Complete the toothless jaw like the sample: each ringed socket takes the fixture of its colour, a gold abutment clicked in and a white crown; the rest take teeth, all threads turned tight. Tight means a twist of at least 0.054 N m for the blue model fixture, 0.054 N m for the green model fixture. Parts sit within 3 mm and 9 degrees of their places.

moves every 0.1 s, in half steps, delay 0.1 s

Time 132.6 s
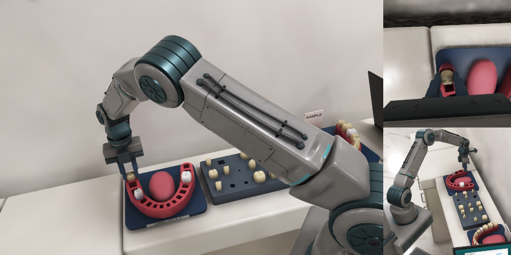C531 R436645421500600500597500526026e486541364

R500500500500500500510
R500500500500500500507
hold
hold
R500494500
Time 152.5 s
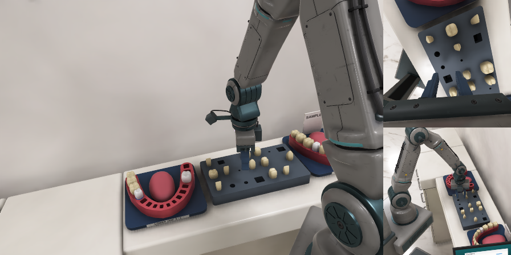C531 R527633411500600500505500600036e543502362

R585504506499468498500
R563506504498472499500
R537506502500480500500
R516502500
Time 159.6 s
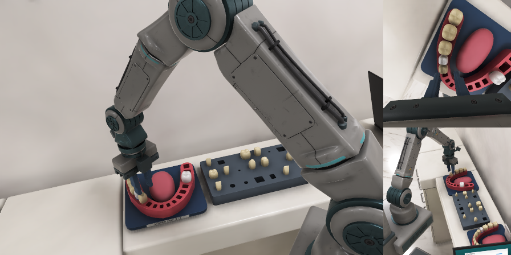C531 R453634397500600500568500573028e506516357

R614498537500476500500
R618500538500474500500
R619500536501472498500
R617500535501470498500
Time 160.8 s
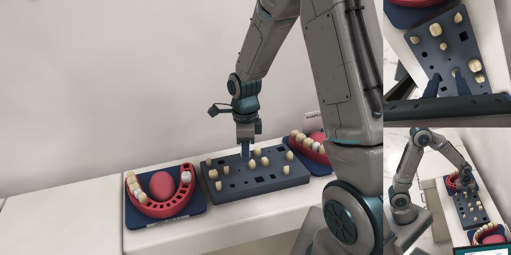C531 R529633420500600500510500599033e547504368

R611500534500474500500
R604502530501476498500
R582504526501478498500
R559506520501480498500
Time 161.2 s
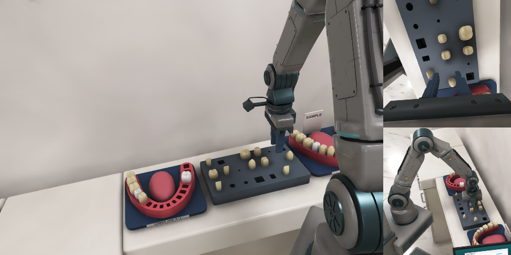C531 R553633427500600500490500600033e559506371

R536506512500486500500
R515502504
hold
hold
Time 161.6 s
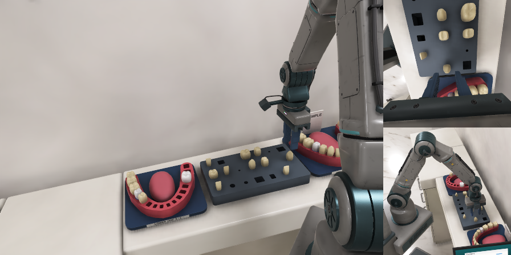C531 R562634430499600500480500598033e564507373

hold
R500524500
R500546500
R499550502
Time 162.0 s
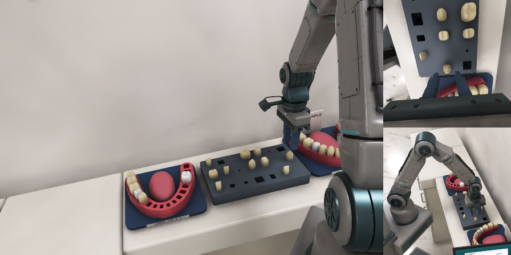C531 R562636430500600500480500598033e564508375

R500542500
R500532500
R500522500
R500512500
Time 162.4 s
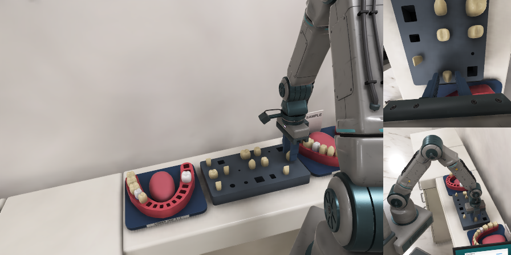C531 R562645430499600500480500598033e564512382

R498506499
R500502500
hold
R500500500501500498467
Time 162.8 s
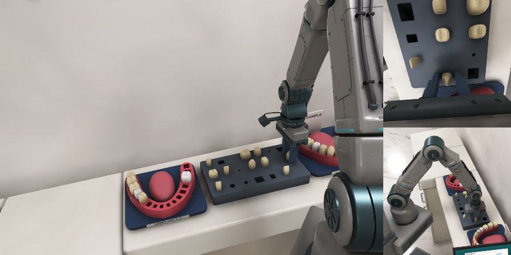C531 R562647430500600500480500598033e564513383

hold
R500500500500500500500
R502500501
hold
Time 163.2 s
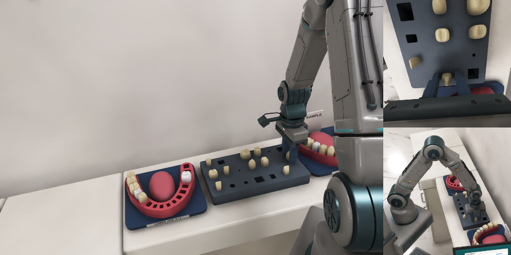C531 R562647430500600500480500598031e563513383

hold
hold
hold
R500480500
R500458500
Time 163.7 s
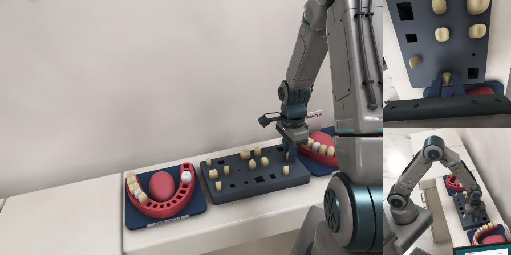C531 R562647430500600500480500598019e563513383

R499438498
R493426496
R466428487500506500500
R434440476500514500500
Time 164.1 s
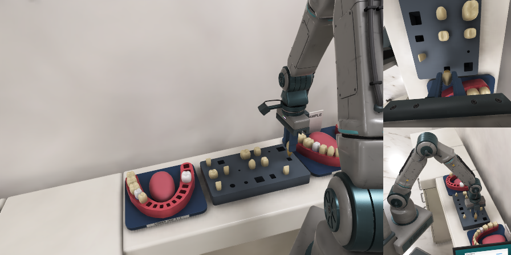C531 R561635430500600500480500598019e563507374

R402466465498518499500
R383490458498520501500
R375500456499522502500
R376500454500524500500
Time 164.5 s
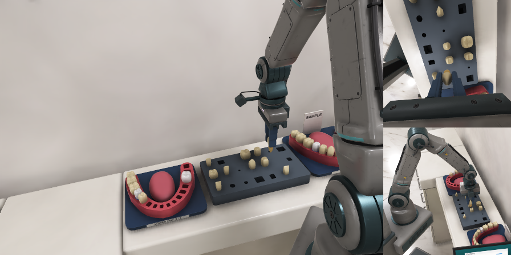C531 R542626423500600500492500600019e554502365

R376500454500526500500
R375500456499528502500
R375500456499528502500
R376500454499528502500
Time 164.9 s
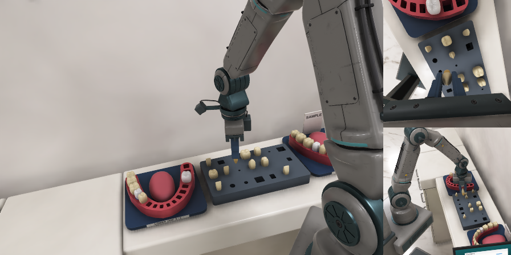C531 R514626413500600500512500599019e543502361

R376500454499528502500
R375500456499528502500
R375500456500526500500
R375500456500526500500
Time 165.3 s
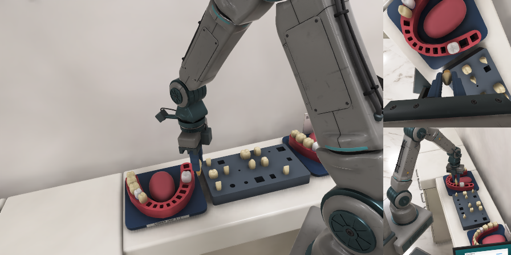C531 R487626403500600500533500594019e530504359

R383500456499524502500
R396500462499522502500
R420502473499518502500
R443504481499514502500
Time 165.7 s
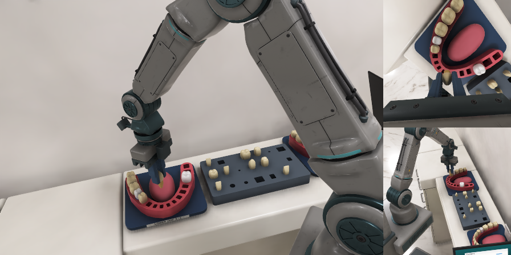C531 R461626394500600500549500587019e516509357

R472502490499508502500
R493500496
hold
hold
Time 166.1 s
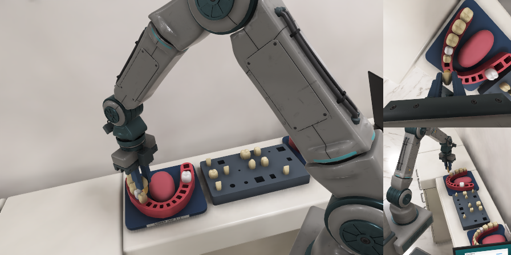C531 R454627392500600500555500583019e512512357

R499522502
R498542501
R498552501
R500552500502500501500
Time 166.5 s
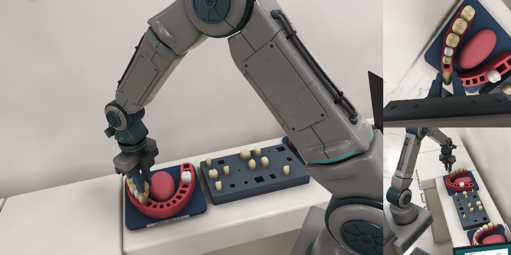C531 R454632392500600499555501583019e510514358

R502548499
R500542500
R500532500
R500520500
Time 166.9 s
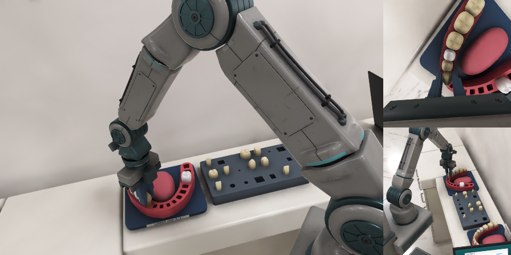C531 R453642392500600500555500583019e505518361

R500510500
hold
hold
R500500500
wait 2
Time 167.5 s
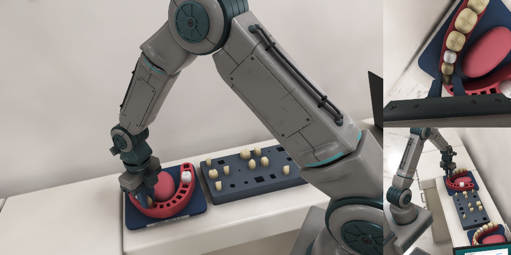C531 R453645392500600500555500583019e504520361

hold
R500500500500500500510
R500500500500500500507
hold
hold
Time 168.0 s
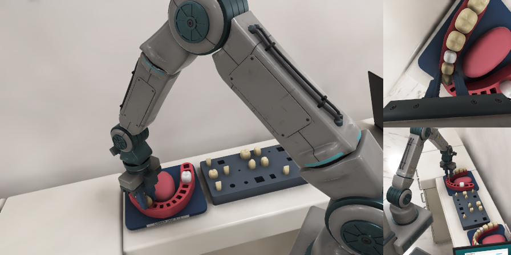C531 R453645392500600500555500583026e504520361

R500494500
R500482500
R502466501
R502450501
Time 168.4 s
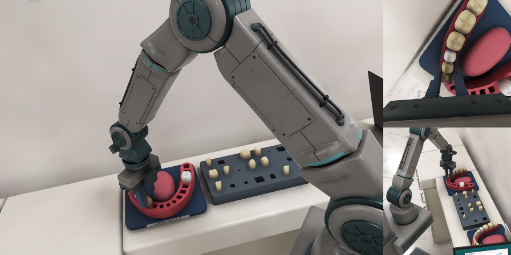C531 R453642392500600500555500583026e504519361

R514446504500498500500
R543456509500492500500
R574470516498486499503
R600486522499482498500
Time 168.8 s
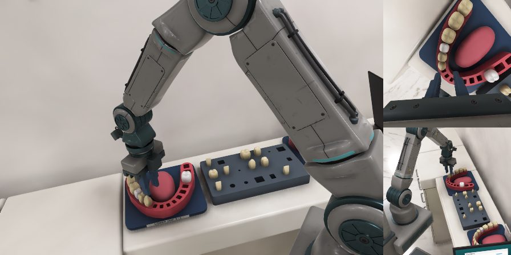C531 R460632393499600500552500586026e512512358

R615496527501480498500
R619500528500476500500
R619500526500474500500
R619500526501474498500
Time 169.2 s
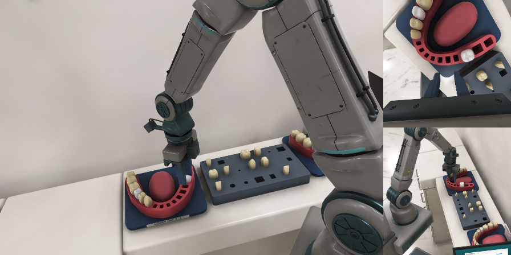C531 R485631399499600500537500593029e526506359

R619500526501474498500
R619500528500472500500
R619500528500472500500
R619500528501472498500
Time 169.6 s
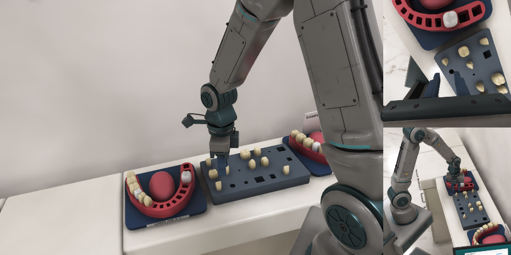C531 R511631404499600500517500599029e540502360

R619500526501472498500
R619500526501474498500
R616502525501476498500
R606504522501476498500
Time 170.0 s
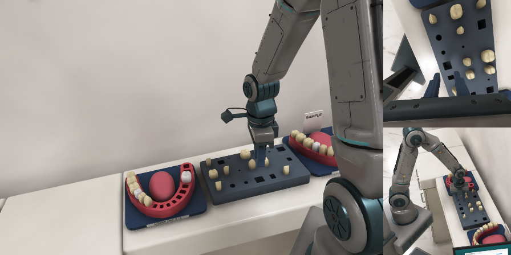C531 R537631410499600500497500600029e551500360

R588508519501478498500
R562514515501482498500
R537516510498488499500
R515508504500494500500
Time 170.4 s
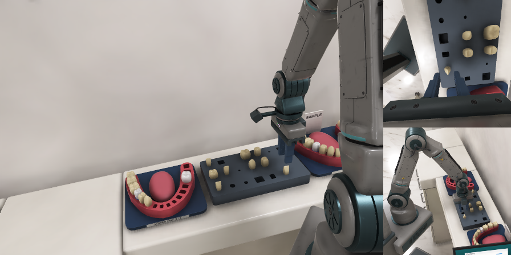C531 R554633413500600500482500598029e559501363

hold
hold
hold
R500524500
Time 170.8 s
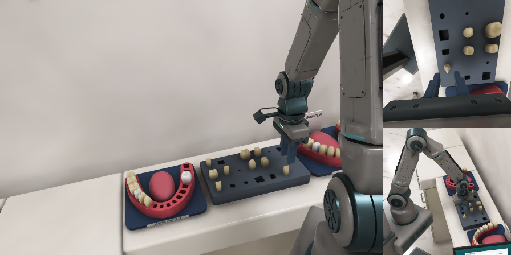C531 R555634414500600500480500598029e560502364

R500546500
R499550502
R500542500
R501532498
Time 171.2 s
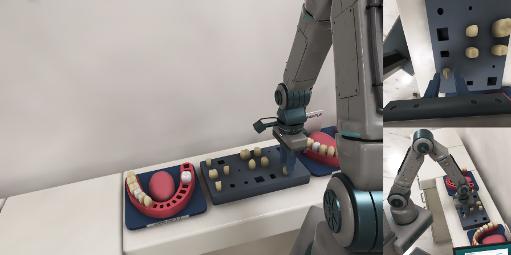C531 R555642414500600500480500598029e560505371

R500524500
R500514500
R500506500
hold
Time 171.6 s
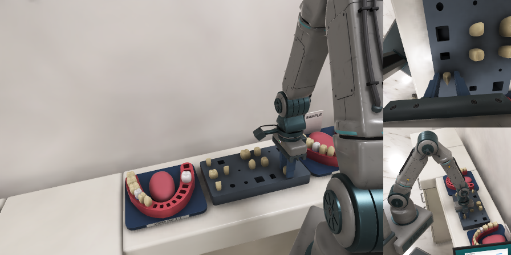C531 R555647414500600500480500598029e560508376

hold
R498500499500500500471
hold
R500500500
hold
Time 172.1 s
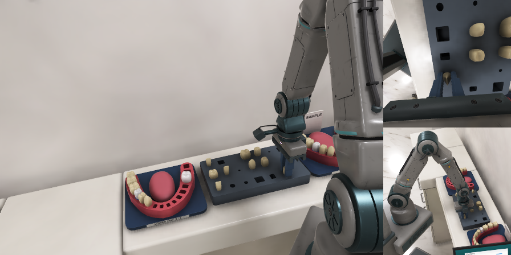C531 R555647414500600500480500598015e560508376

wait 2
R500480500
R500458500
R501438498
R495428497
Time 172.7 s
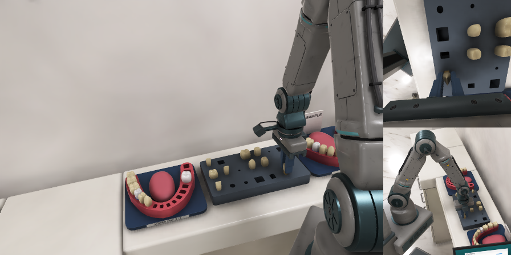C531 R555643414500600501480499598015e560506372

R465428491498504499500
R432440482498510499500
R399466475500514500500
R380488470500516500500
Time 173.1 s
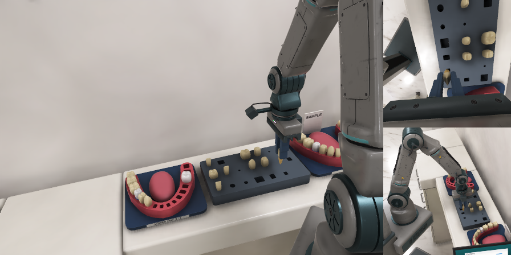C531 R547628412500600500484500599015e557499358

R372498468500518500500
R372502468499518502500
R372502466499520502500
R372500468499522502500
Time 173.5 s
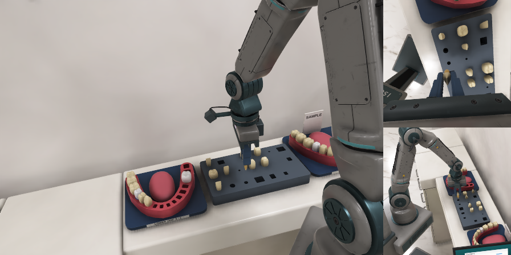C531 R520626405501600500497500600015e547499356

R372500468499522502500
R372500466499520502500
R372500466499520502500
R374500466499520502500
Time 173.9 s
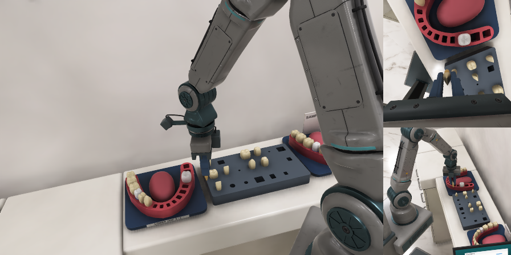C531 R492626398500600500513500599015e535502357

R382500470500518500500
R393500474500516500500
R417502478499514502500
R444504485499512502500
